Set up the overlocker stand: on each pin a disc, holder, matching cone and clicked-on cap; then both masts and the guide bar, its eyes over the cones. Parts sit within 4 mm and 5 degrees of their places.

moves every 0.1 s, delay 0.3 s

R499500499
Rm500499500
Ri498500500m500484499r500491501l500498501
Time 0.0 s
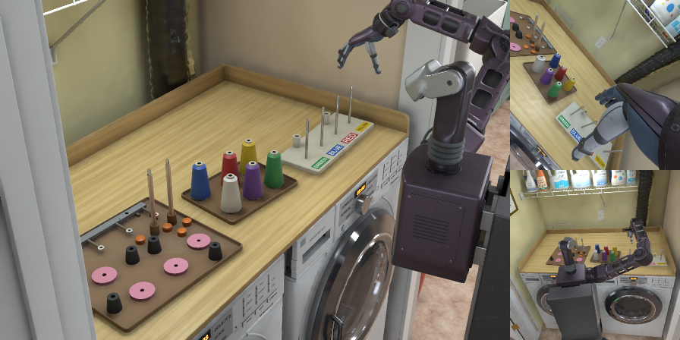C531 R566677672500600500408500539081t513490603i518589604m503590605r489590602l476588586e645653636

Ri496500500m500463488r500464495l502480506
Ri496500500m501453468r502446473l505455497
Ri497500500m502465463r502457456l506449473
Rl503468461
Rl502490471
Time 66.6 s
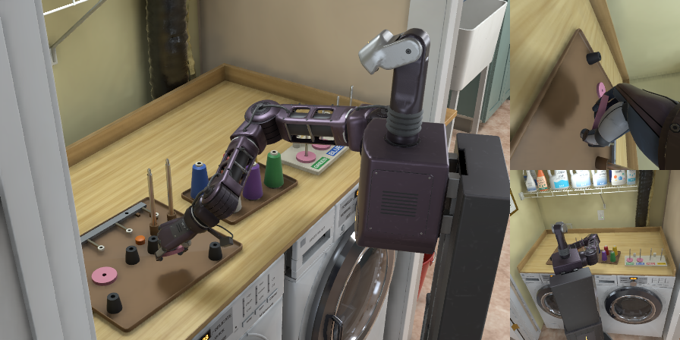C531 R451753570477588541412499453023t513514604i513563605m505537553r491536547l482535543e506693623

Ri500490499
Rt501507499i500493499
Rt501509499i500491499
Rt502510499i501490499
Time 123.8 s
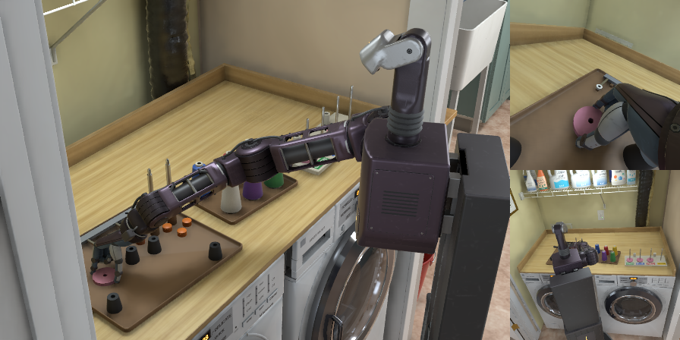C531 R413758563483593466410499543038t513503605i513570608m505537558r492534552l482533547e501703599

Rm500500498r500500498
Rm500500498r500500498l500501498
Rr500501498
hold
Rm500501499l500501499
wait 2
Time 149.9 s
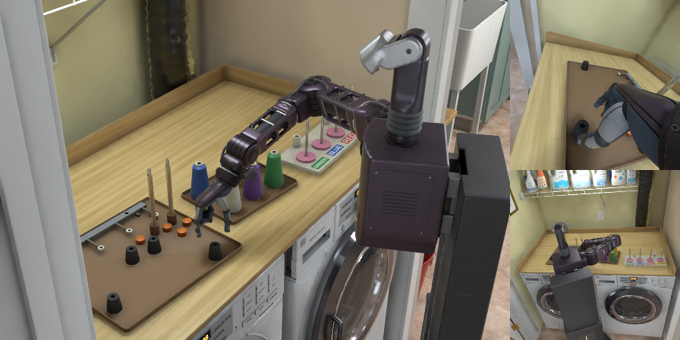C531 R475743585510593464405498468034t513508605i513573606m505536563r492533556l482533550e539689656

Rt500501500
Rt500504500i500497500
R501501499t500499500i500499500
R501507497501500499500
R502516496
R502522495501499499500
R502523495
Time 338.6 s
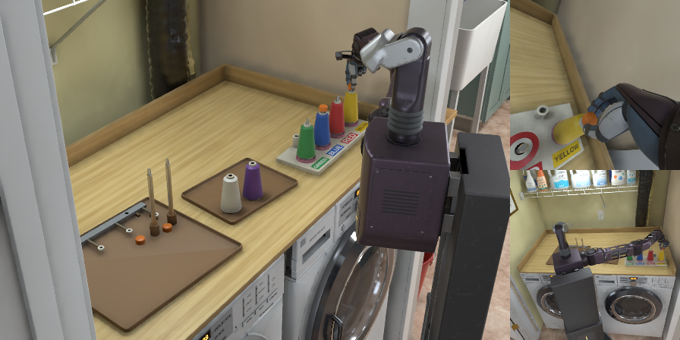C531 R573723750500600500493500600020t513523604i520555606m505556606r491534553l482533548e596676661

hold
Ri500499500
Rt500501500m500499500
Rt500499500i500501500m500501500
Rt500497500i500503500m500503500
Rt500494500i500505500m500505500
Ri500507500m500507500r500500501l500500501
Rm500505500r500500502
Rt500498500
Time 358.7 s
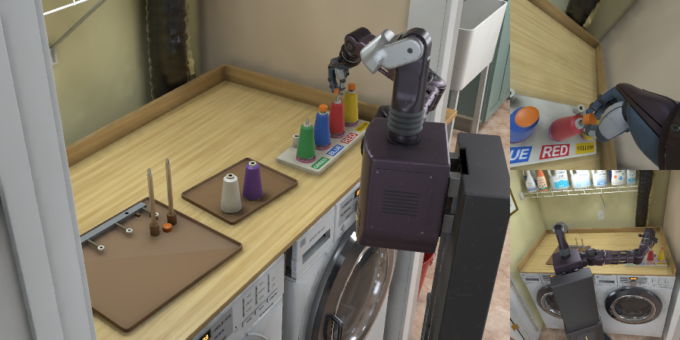C531 R560719731503600496455505589016t512523604i521549606m505553604r492536547l482535543e606687657

R502499500489500516500
R502500501490500515500
R502500500490500514500e487494506
R502501500491500513500
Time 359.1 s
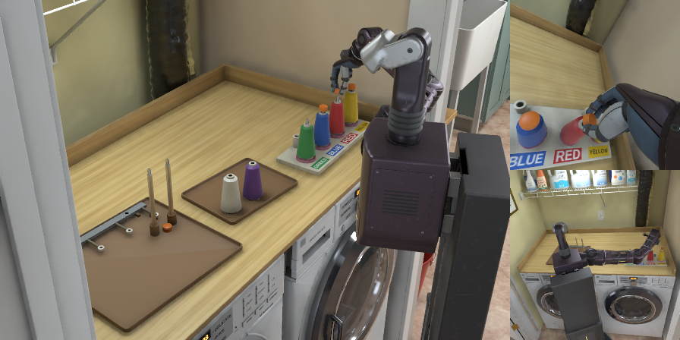C531 R561719731483597481453509588016t512523604i521549606m505553604r492536547l482535543e604687658

R502501500493500510500
R501500499495500507500
R500499499497501504500
hold
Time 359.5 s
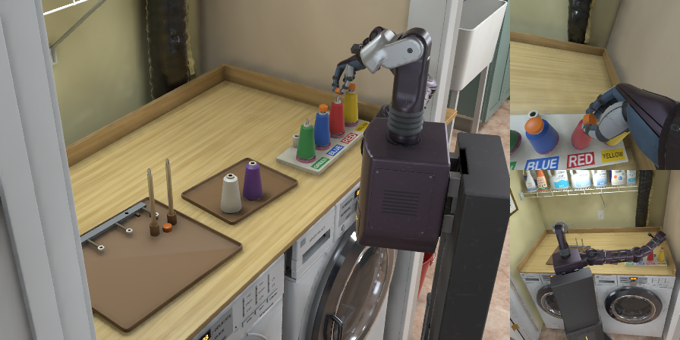C531 R561719732466589469451511587016t512523604i521549606m505553604r492536547l482535543e599686660

hold
hold
hold
hold
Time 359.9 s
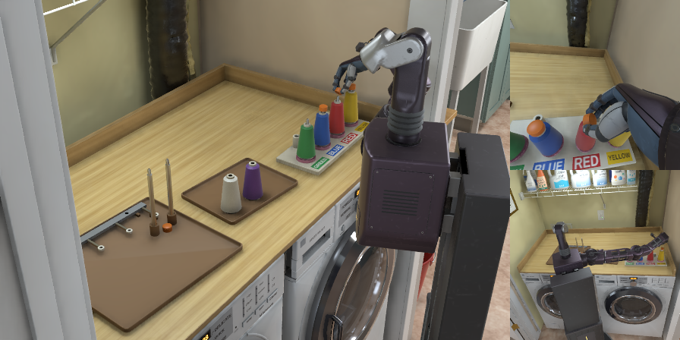C531 R562719732461586466452512587016t512523604i521549606m505553604r492536547l482535543e597685661

R499499496
hold
hold
hold
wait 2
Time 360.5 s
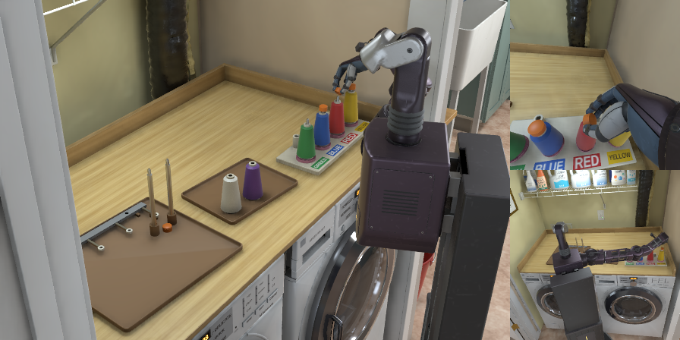C531 R562719731462586466452512587016t512523604i521549606m505553604r492536547l482535543e598686660

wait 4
R498500498
R498501499
R498503499
R498505498
R498507497
R499507497
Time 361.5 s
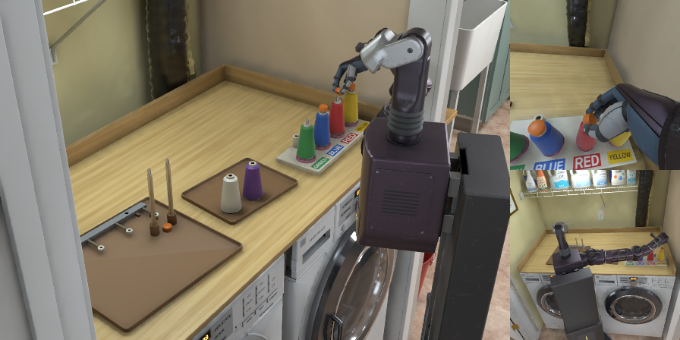C531 R562720732462586466452512587016t512523604i521549606m505553604r492536547l482535543e597686661

R500506498t501514496i497490496m501497499
Rt501515496i497489496
Rt501517495i497488496m500496499
hold
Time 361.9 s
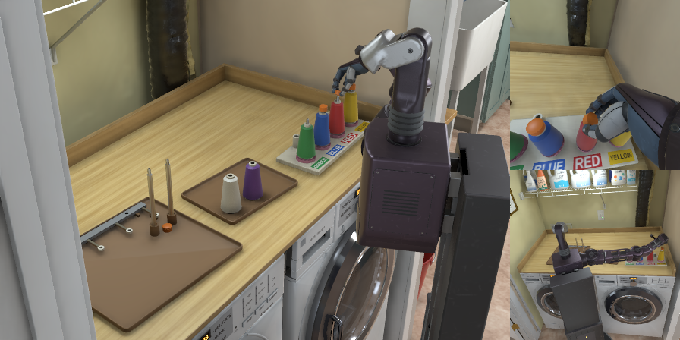C531 R561721731461586466451512587016t513522604i521549606m505552604r492536547l482535543e598686660

hold
Rt501508498i499494498m500498499
Rt501500500i500500499m501500500
Rt500498500i500502500m500502500
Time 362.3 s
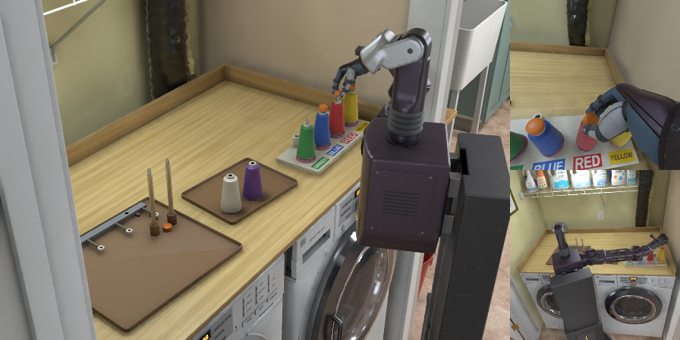C531 R561722731461586466452512587015t513522604i521549607m505552604r492536547l482535543e597686660

Rt500496500i500504500m500505500
Rt499493500i500512500m500509501r500500501l500500501
Ri499512499m500507501r500499504l500498504
Rt500499500i499508499r500499503l500499503
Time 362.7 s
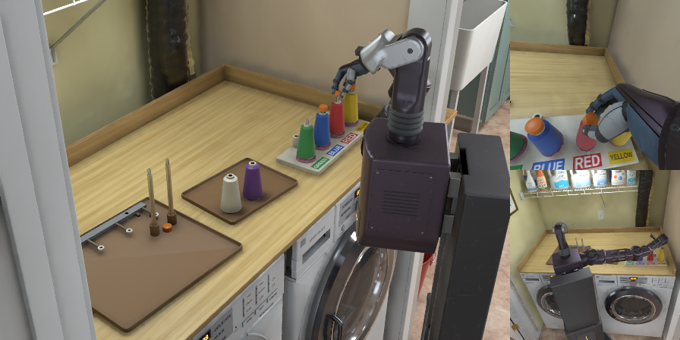C531 R561722732462586466452512587019t513520604i521550606m506553604r492536547l482535543e597686660

Rt500502500i499502499r500499505l501498504
R498499498501499498500r500499504l500500502
R498497497504499496500r500499504
R497496497508499492500r500500502l500500501
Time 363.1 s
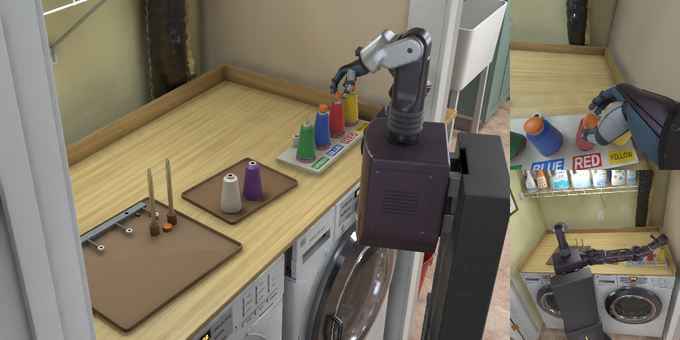C531 R561722732462586466452512587034t512515604i520562605m505561605r492535551l481534546e598687660

R498495496511499488500l501499502
R497494496513499485500r500500501
R497494496514499484500
R496496496514499484500
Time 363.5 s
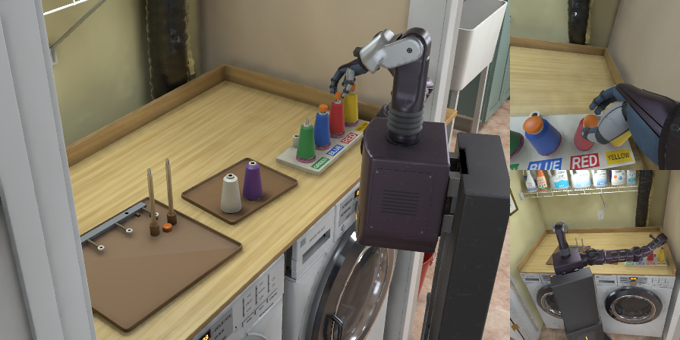C531 R561722732468590472451510587032t513517604i520562605m505561605r492534555l482533548e602687659

R496497496514499485500
R495497496512498487500
R496497496510499490500
R496497497506499493500
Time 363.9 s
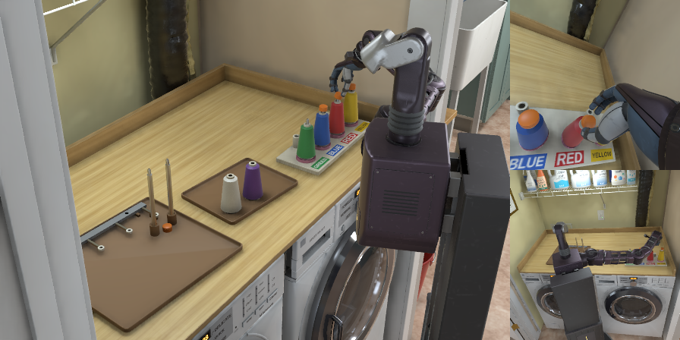C531 R561721731488599488452504587032t513517604i520562605m505561605r492534556l482533550e608686656

hold
R498499498
hold
hold
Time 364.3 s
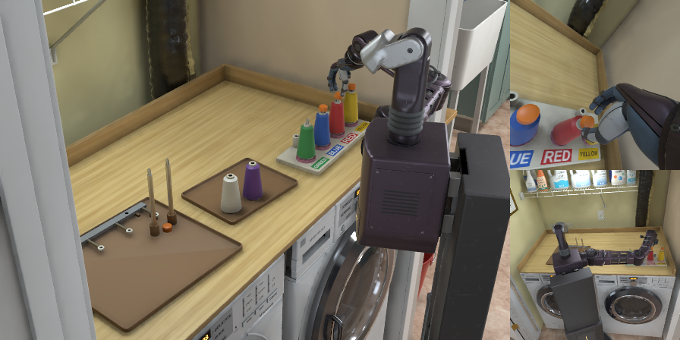C531 R561720731499600499451500587032t513517604i520562605m505561605r492534556l482533550e609685655

hold
hold
R500500500
hold
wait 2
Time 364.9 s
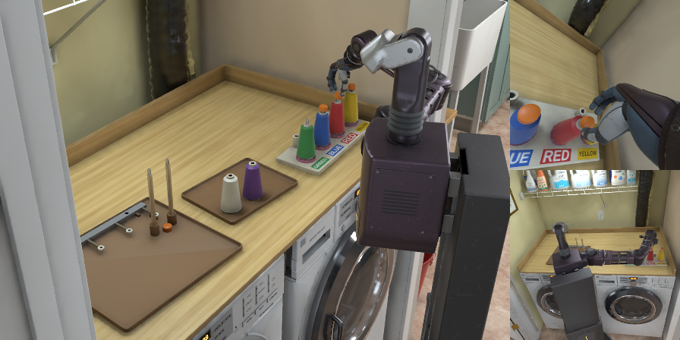C531 R560720731500600500451500587032t513517604i520562605m505561605r492534556l482533550e609685656

Rt500506500i500494500m500495500
Rt500512500i500488500m500489500
Ri500488500m500488500
Rt500503499i500498499m500498499
Rt502516494i498492497m499493496r500500498l500500499
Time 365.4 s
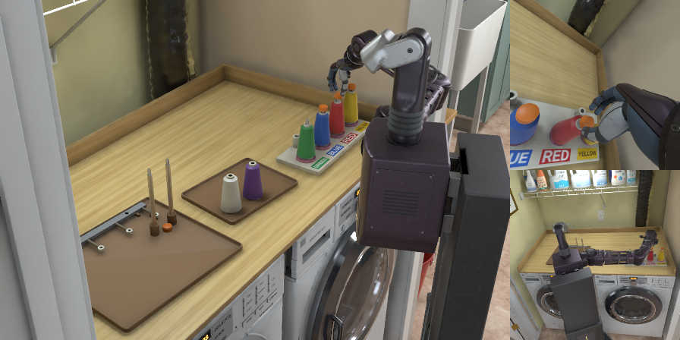C531 R561720731500600500451500587022t513522604i520556605m505556605r492534556l482533550e609685656

Rt500503500i500497500m500497500r499500500l500500501
Rt500499501i500498501m500498501l500500501
Rt499496502i501501501m500500502r500500501l500500501
Rt501511496i499494498m500495498r500500499l500500499
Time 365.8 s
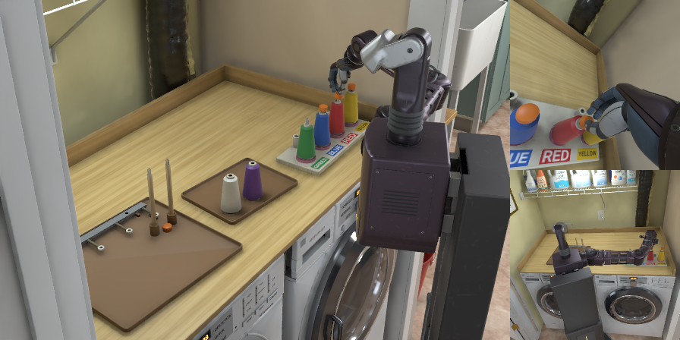C531 R561720731500600500451500587000t514535602i519547604m505547603r492534555l482533549e609685656

Rt503526487i498487494m499488493r500500497l501500498
Rt504529483i497485493m499486492
R499503498t503519490i498490496m499491496r500500497l501500498
R499506498t499487505i500504502m501507504r500500502l500500502
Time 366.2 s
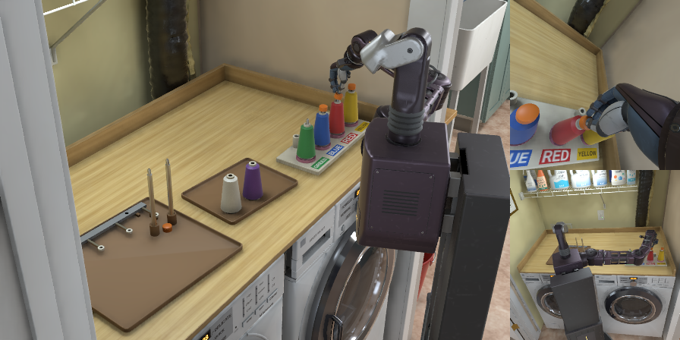C531 R561720731500600500451500587000t513539601i520544604m505544603r491534554l482533549e609685656

R499509498t499487505i501504502m501508504r500500502l500500501
R500511498
R500513499i500503501m501504502r500500501l500500501
R501515500t499493503m501504503
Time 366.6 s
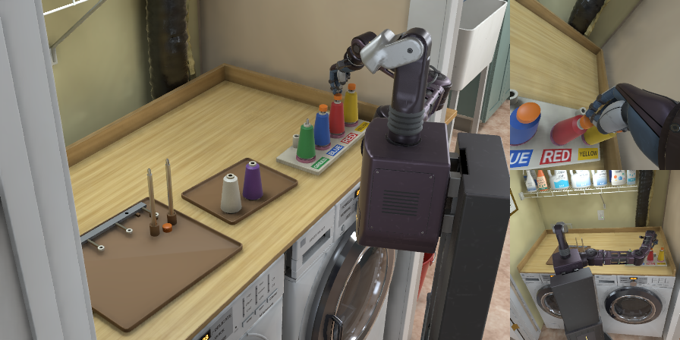C531 R560721731500600500450500587000t513538602i520545605m504544603r492533555l482532549e609685655

R501515500i499502501m501505503
Rt500500501i499498499m500502501r500501499l500500499
R501511501t501505498i498495498m500498500r500500497l501500498
R501507502
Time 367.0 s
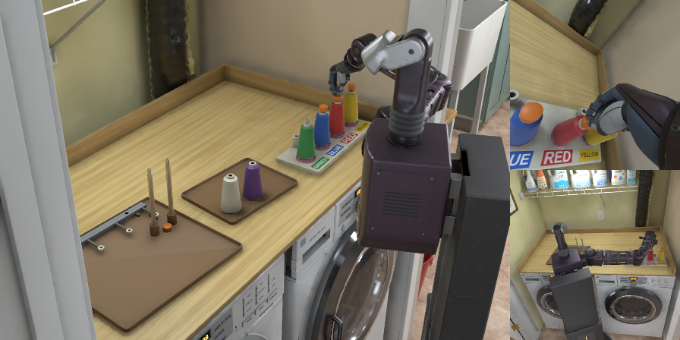C531 R560721730499600501450498587000t513537602i520547605m505545603r492533555l482532550e609685656

R501500502t501503498m500498500r500500498l501500498
R502495501t501502499i499496499m500500501r500500498l501500498
R502494500r500500498
Rt500493503i501503501m500504502r500500502l500500502
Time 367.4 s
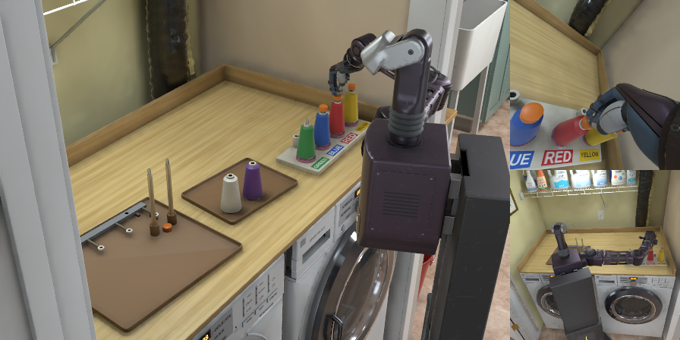C531 R560721730500600500450500587000t513538602i519546604m505544603r492533553l483532548e609685656

R499496496r500500502l500500502
hold
Rr500500502l500500501
Rl500500501
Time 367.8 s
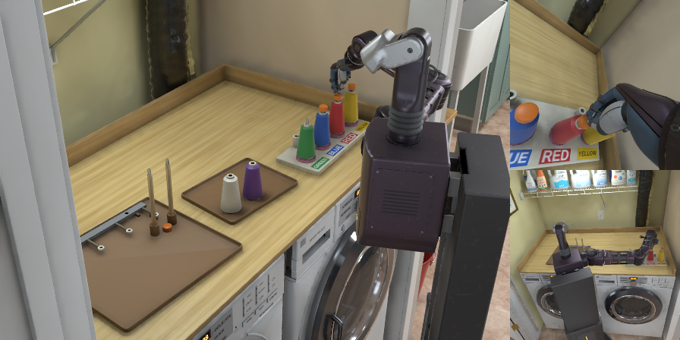C531 R561720731500600500451500587001t513533604i520547605m505547605r492533553l483532548e610685655

hold
R499500499
Rl500500501
hold
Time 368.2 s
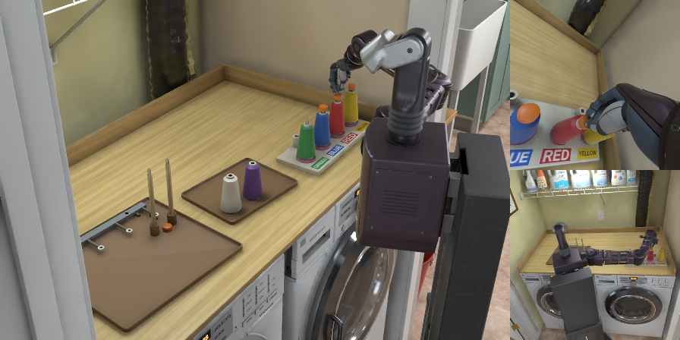C531 R561720731500600500451500587004t513531605i520548605m505548605r492533555l482532549e610685655

hold
Rt500488500i500511500m500511500
Ri500512500m500512500
hold
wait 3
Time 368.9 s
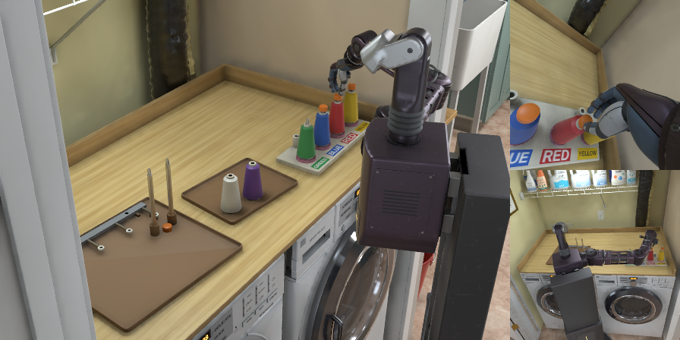C531 R561720731500600500451500587024t513521605i520558605m505558605r492533555l482532550e610685656

R499502499
R499507499
R499510499
R499511499
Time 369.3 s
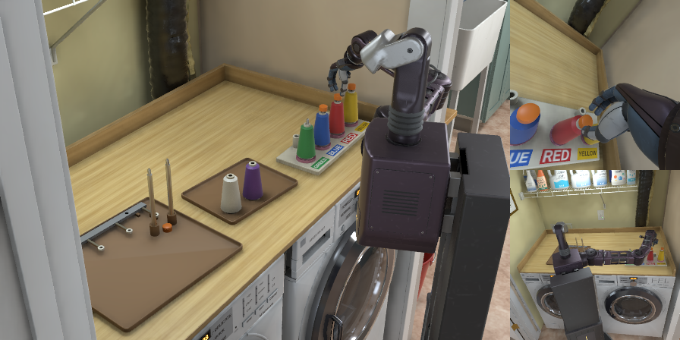C531 R561720731500600500451500587028t513519605i520560605m505560605r492533555l482532550e609685656

R499508499
hold
R499501498
hold
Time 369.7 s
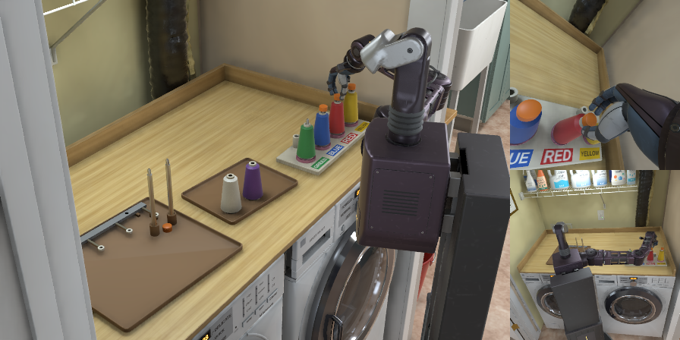C531 R561724731500600500451501587028t513519605i520560605m505560605r492533555l482532550e610685655

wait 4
R499499498
hold
hold
hold
Rt500507500i500495500m500495500
hold
Rt500507500i500495500m500495500
Rt500501500i500494500m500495500
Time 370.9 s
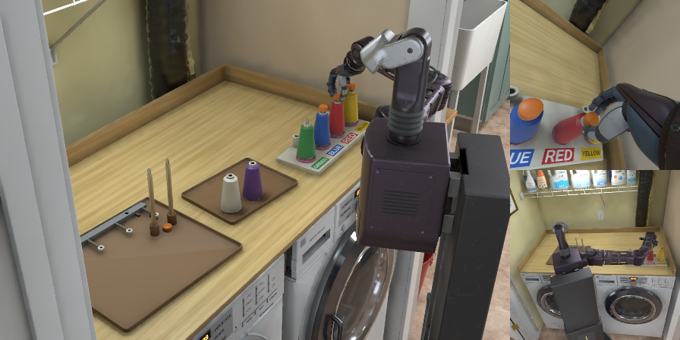C531 R561724731500600500451500587028t513519605i520560605m505560605r492533555l482532550e610685655

Ri500495500m501500500
Rt500504499i499499500m500499500
Rt500506498m500498499r500501499l500501499
Rr500501498l500501498
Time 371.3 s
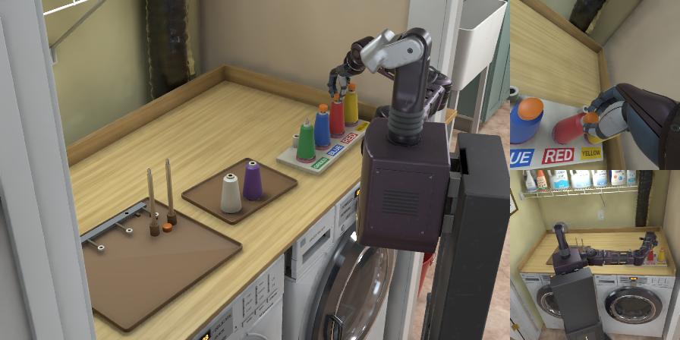C531 R561724731500600500451500587018t513523605i521553606m505555606r492533555l482532550e610685655

R499498499t500505499i500498499
R499496499r500500498
R499495499
hold
hold
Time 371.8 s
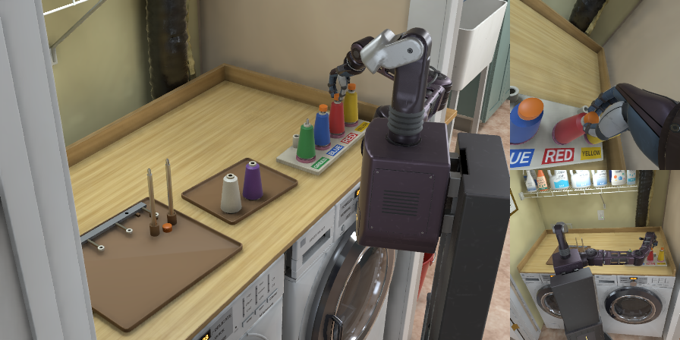C531 R561724731500600500451501587018t513524605i520554606m505555606r492534554l482533548e610685655

hold
hold
hold
hold
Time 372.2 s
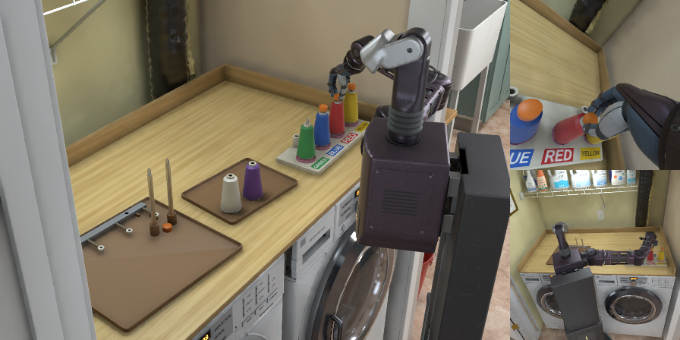C531 R561724731500600500451501587019t513523605i520554605m505556606r492534553l482533548e610685655

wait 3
Rt500503500i500499500m500499500
Rt500501500i500499500m500499500
Rt500498500i500502500m500502500
Rt500496500i500504500m500504500
Rt500491499i500510499m500509499r500500501
Rt500481499i500520500m500519499r500500502l500500501
Rt500472499i500528500m500528500
Rt500475498i499524499m500524500
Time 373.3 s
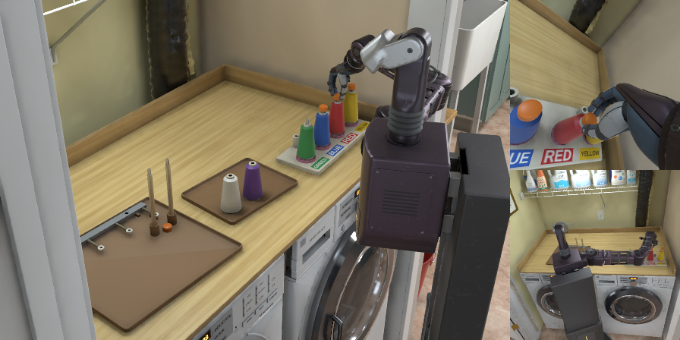C531 R561723731500600500451500587028t513519605i520559605m505560606r492534553l482533548e610685655

Rt500485498m500514499r500500501
Rl501500501
hold
hold
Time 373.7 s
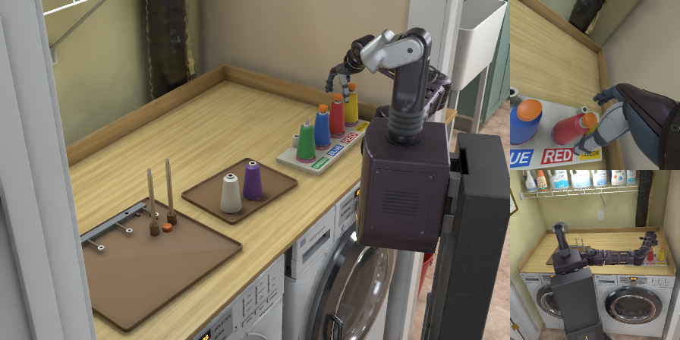C531 R561723731500600500451500587081t513492604i520587605m505587606r492534555l482533549e610685655

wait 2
R499494498
R498485497
R492479493500499500500
R480482484501497500500
R468488475501494500500
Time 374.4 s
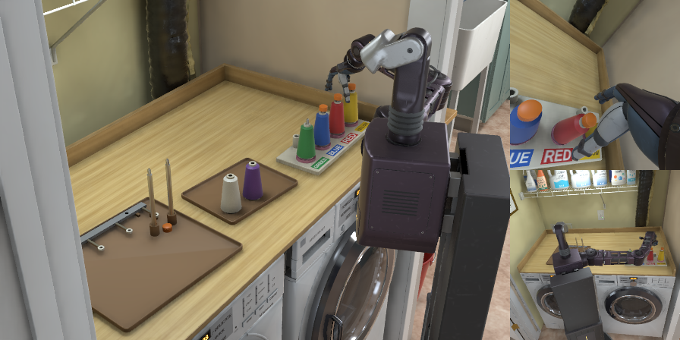C531 R561721731500600500451500587081t513490603i520589604m505590605r492534555l482533550e610685655

R457493466500491500500
R451494461500489500500
R449495458500488501500
R449496457500487501500
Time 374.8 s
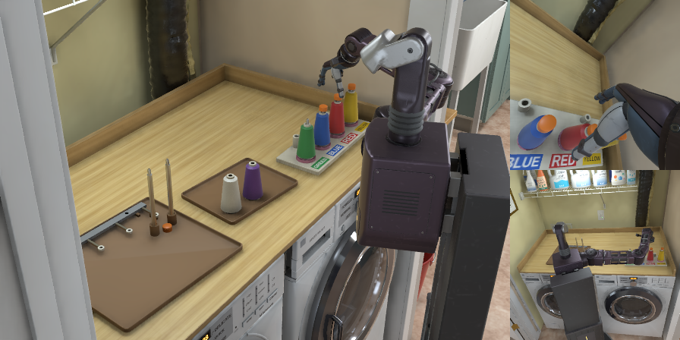C531 R551716723500600500445500584081t513490603i520589604m505590605r492534555l482533550e610683655

R451497456500487501500
R453498454500488500500e485499507
R455499452500490500500e484500507
R457500450500490500500e483500507
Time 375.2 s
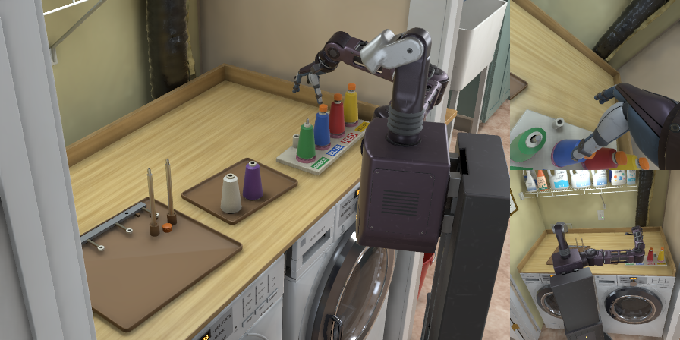C531 R532715707499600501432499574081t513490603i520589604m505590605r492534555l482533550e606682657

R458501448500488501500
R461502446500486501500
R463503445499485501500
R465504444499484500500
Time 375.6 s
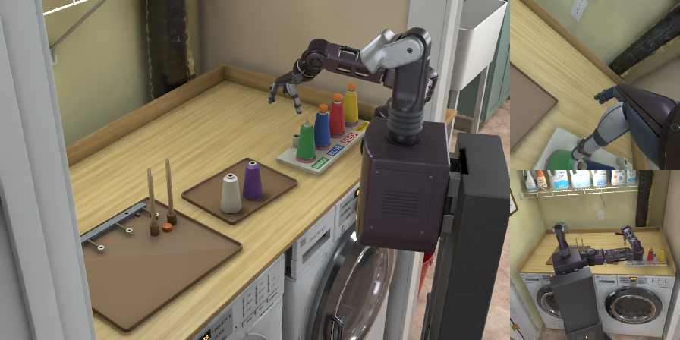C531 R518714692499600502424498565081t513490603i520589604m505590605r492534555l482533550e602682659

R466504444500484500500
R467503443500484501500
R467500443500484501500
R466497443500486501500
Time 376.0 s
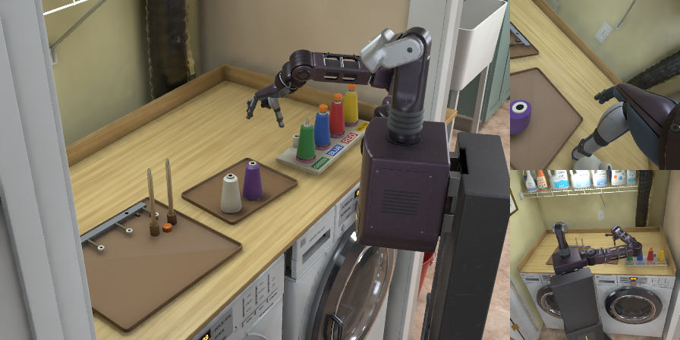C531 R503716669499600501412498547081t513490603i520589604m505590605r492534555l482533550e591679663

R466492445500490500500
R466487445
R466482446499500500500
R466478447500503501500e442484493
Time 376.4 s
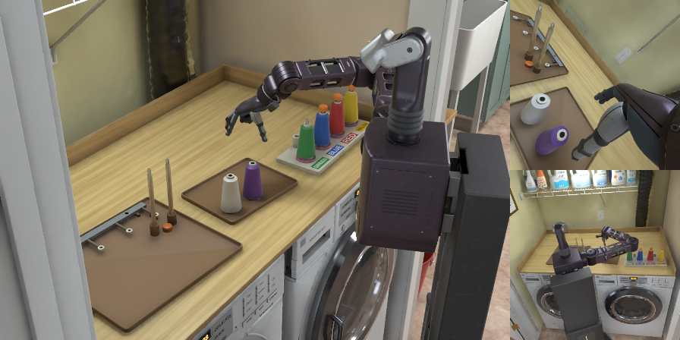C531 R491715648497600501405497531081t513490603i520589604m505590605r492534555l482533550e577677665

R467475449500505501500e442474487
R468475449500506500500e442464480
R467478448500507500500e444457473
R467488448500508500500e445456465
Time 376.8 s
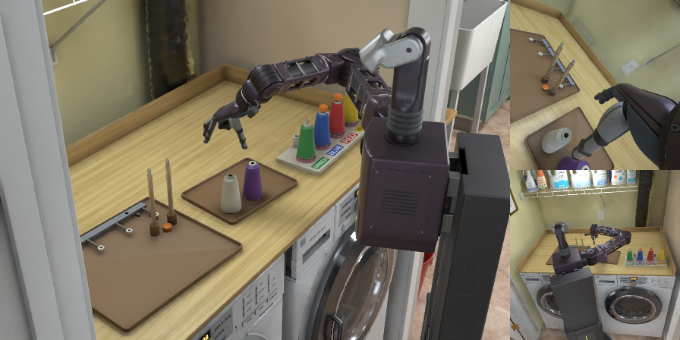C531 R478708629497600501406497533081t513490603i520589604m505590605r492534555l482533550e555671662

R467502448500510501500e447460459
R471521454500511501500e451469456
R478540465500511501500e458481459
R486554477500509501500e464492464
